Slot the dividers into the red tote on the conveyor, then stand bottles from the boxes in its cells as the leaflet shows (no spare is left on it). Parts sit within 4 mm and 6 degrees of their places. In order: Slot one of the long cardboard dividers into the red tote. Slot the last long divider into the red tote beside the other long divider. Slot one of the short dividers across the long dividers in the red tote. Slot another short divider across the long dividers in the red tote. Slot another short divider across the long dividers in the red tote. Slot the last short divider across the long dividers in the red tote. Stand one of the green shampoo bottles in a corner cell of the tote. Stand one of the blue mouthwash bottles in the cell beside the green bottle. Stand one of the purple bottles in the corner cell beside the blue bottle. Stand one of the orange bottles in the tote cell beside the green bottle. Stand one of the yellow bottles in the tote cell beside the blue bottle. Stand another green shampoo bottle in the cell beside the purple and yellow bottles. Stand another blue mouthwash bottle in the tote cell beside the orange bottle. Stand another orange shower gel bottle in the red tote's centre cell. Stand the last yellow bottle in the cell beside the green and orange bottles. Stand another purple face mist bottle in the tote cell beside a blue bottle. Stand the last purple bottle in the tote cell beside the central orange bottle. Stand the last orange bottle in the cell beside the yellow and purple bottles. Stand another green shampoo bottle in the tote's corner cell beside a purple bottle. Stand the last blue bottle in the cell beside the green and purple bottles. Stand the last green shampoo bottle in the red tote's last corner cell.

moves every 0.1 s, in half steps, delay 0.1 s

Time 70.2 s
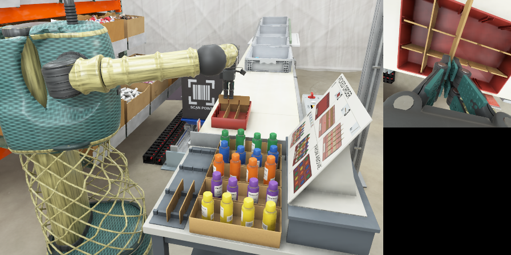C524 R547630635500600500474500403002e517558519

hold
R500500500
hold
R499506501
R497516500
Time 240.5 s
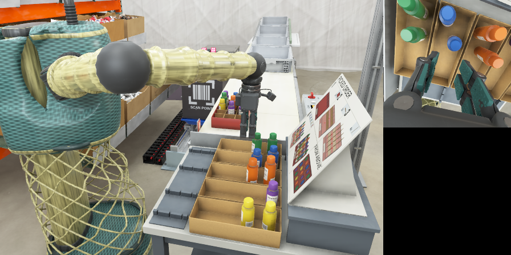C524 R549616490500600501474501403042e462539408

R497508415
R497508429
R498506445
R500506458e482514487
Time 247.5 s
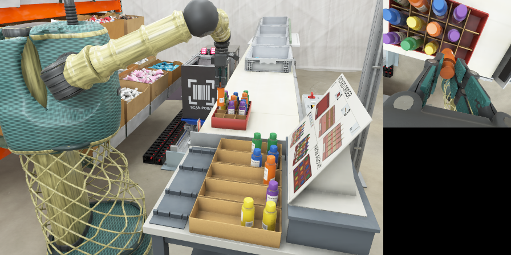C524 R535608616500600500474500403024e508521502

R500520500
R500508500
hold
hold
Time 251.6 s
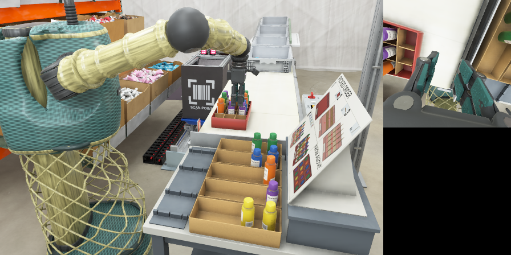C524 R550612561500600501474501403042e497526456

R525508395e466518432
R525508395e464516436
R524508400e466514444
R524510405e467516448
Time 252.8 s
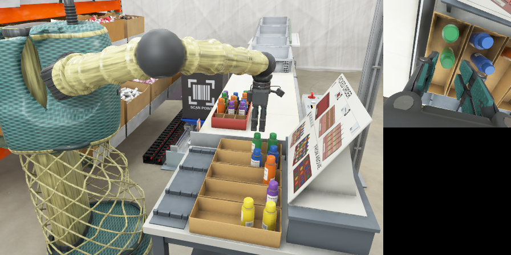C524 R562620514500600500474500403042e482535428

hold
hold
R501500501
hold
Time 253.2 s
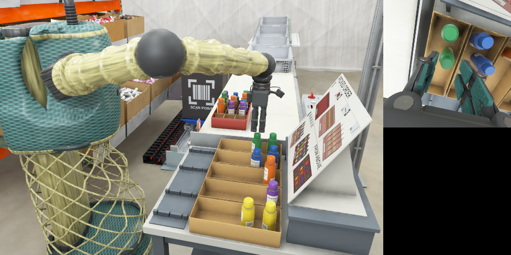C524 R562620514500600500474500403042e482535428

R499510501
R499520501
R500534500
R500540500e507522499
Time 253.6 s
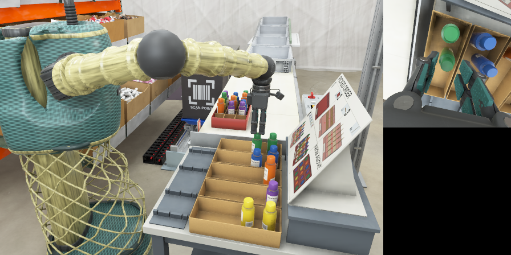C524 R562623514500600500474500403042e483536428

R500534500
R500520500
R499508501
hold
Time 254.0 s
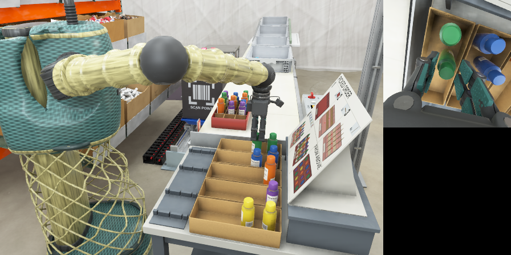C524 R562630514500600500474500403042e484539428

hold
R500500500500500500460
R500500500500500500460
R500500503500500500461
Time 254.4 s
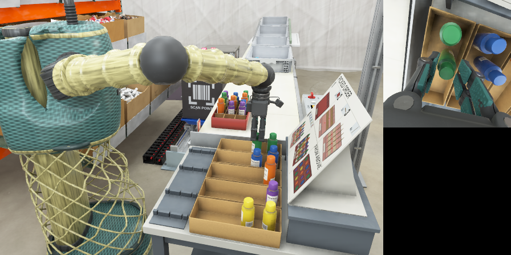C524 R562630514500600500474500403030e484539428

hold
hold
R500500500
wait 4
R500484500
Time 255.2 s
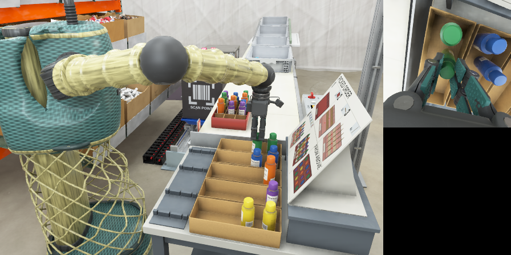C524 R562630514500600500474500403024e484539429

R500464500
R499438501e489476497
R499420504e487470499
R499422513e493470504
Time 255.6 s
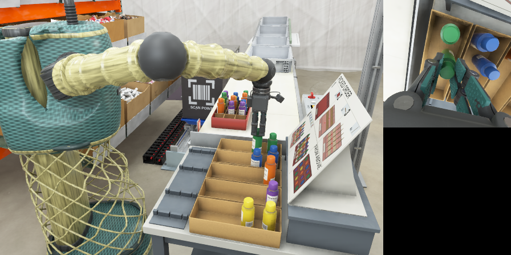C524 R562623514500600500474500403024e483536428

R500434525e500472511
R499452550e516474530
R499464575e527474547
R497476593e537478559
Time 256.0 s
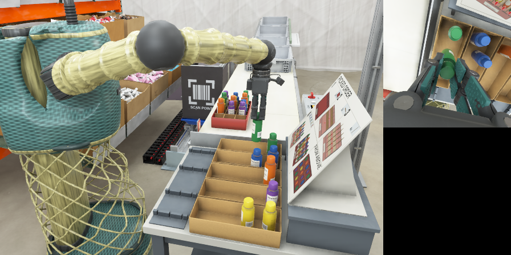C524 R562609519500600500474500403024e483530431

R496486603e541484563
R496496606e544488569
R498502607e543490573
R498506607e541494575
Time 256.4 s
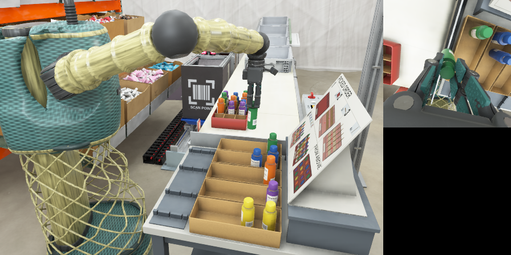C524 R561605541500600500474500403024e492526445

R498508607e540498576
R496510606e538502578
R495510605e536502580
R496510603e533504580
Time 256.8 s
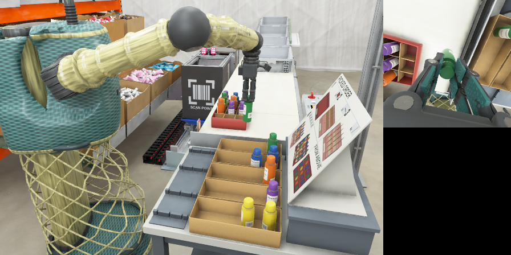C524 R560607564500600500474500403024e500525463

R496510598e529504579
R499512583e523504568
R499512569e519506558
R497510554e514508545
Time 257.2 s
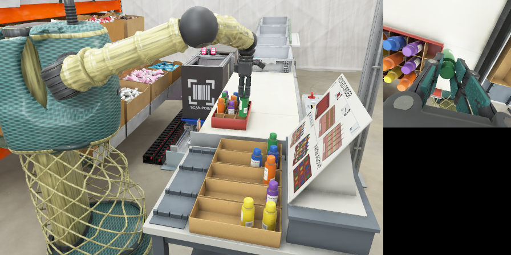C524 R559610585500600500474499403024e506526480

R497510542
R499508527
R499508516
R499506507
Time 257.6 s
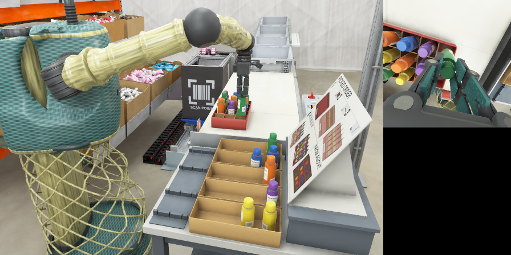C524 R559612594500600500474500403024e509527488

hold
hold
hold
hold
R500512500
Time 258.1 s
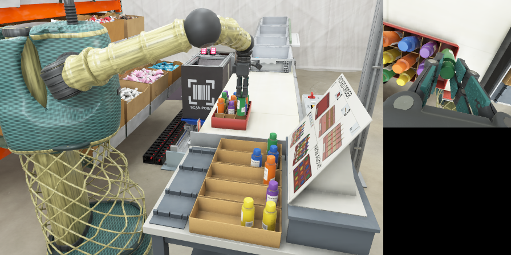C524 R558613595500600500474500403024e509528489

R500528500
R500546500e508524503
R500558500e511536500
R499556501
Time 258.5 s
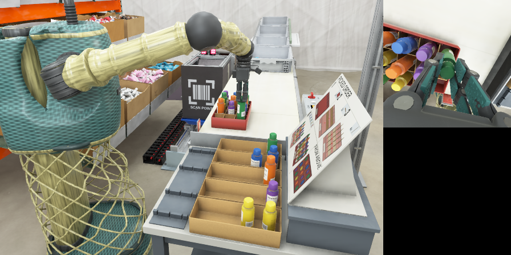C524 R559621595500600500474500403024e510530490

R499544501
R499526501
R499512499500500500512
hold
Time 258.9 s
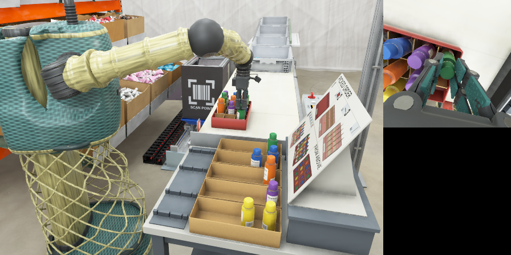C524 R558629595500600500474500403024e511535490

R500504500
hold
hold
hold
hold
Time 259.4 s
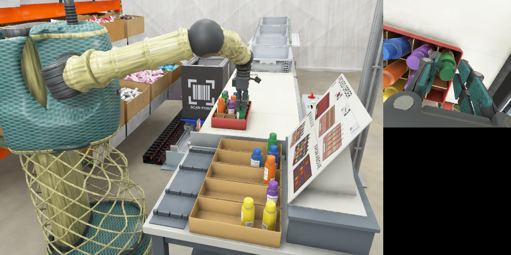C524 R558629595500600500474500403036e511535490

R500482500
R499464499e496486496
R499444490e490476484
R500436477500500500506e486470475
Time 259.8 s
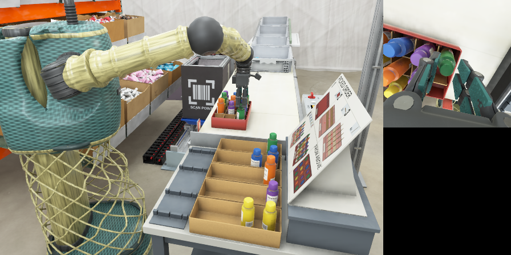C524 R558624595500600500474500403036e511534490

R500442452e480470452
R497458426e476478431
R495480405e473488419
R498496394e469496410
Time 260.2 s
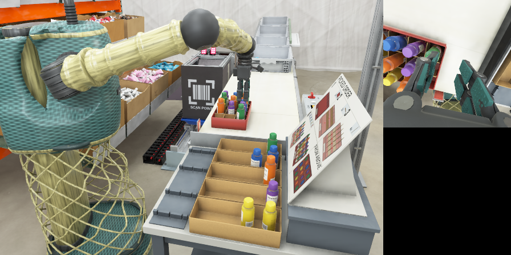C524 R558614582500600500474500403042e507528480

R498504391e467502411
R497508393e466506412
R495510394e463508415
R497510393e460508418
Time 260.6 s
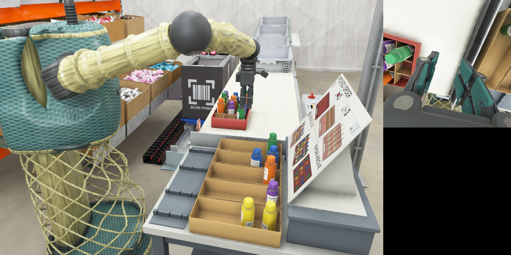C524 R558615559500600501474501403042e500528460

R497508393e457510421
R497508393e456512422
R497510393e453512425
R497510393e452512429
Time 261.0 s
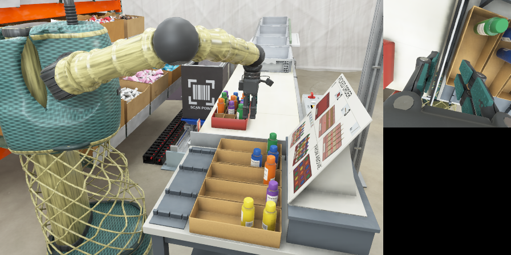C524 R558617535500600501474501403042e491530442

R495510394e450516431
R495510394e450518434
R497512395e450518439
R497512401e450514445
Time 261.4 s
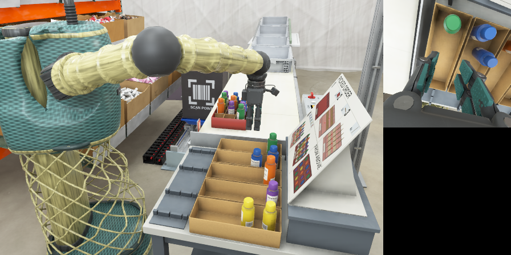C524 R558619512500600501474501403042e480534426

R495512414e457516455
R497510426e465516462
R498510445
R500508458
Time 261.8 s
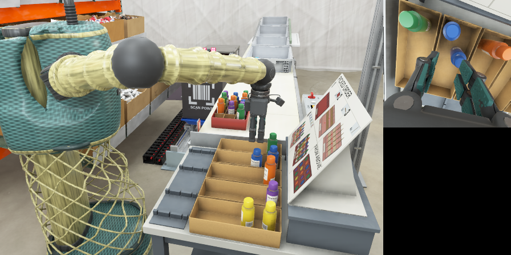C524 R557622494500600501474501403042e471538416

R500508472
R499508484499500499500
R500506494
hold
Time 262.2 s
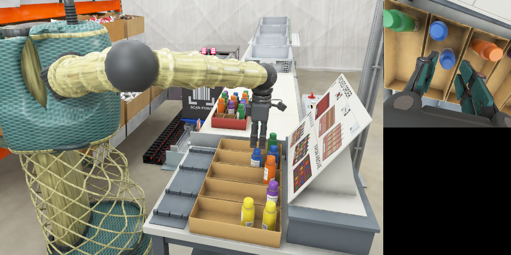C524 R557624488500600500474500403042e468539412

hold
R499498501
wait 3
R500498503
hold
R499498501
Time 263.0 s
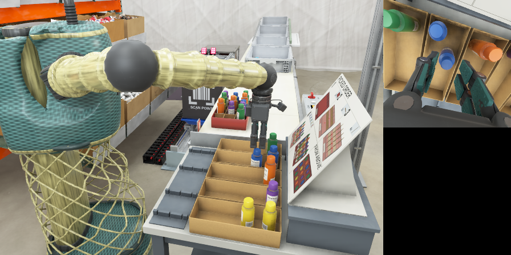C524 R557624488500600500474500403042e468539412

hold
hold
R499510501
R499522501
R500534500e507518501
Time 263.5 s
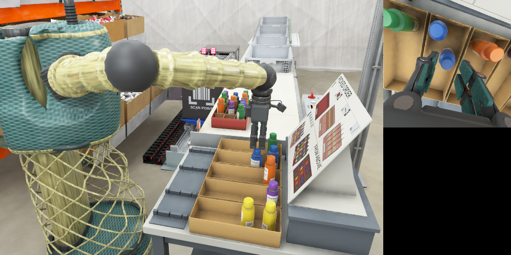C524 R557625488500600500474500403042e468539412

R501538501e507518501
R500534500e507516501
R499520501
R499508501
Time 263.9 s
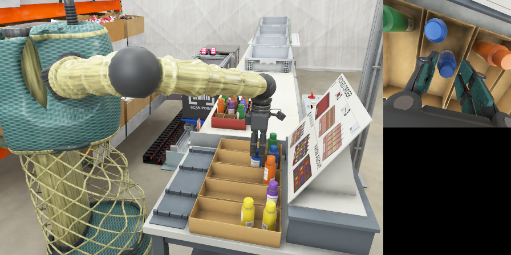C524 R557632488500600500474500403042e469542413

hold
R499500501500500500460
R499500501500500500460
R500498500500500500461
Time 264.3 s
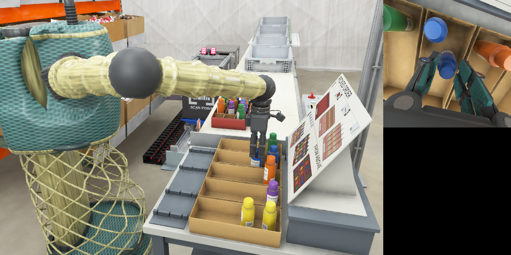C524 R557633488500600500474500403030e469542413

hold
hold
hold
R500482503
R500462503
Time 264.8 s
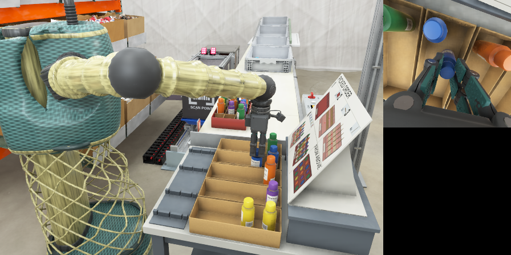C524 R557633488500600500474500403024e469542413

R499438501e489478497
R499422504e490478499
R499424513
R497434525
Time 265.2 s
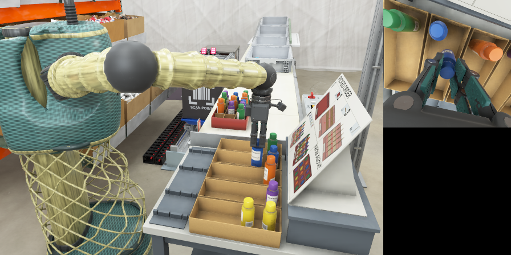C524 R557624488500600500474500403024e467538412

R496444552
R493450578e528472534
R490458595e537474542
R490466603e541472549
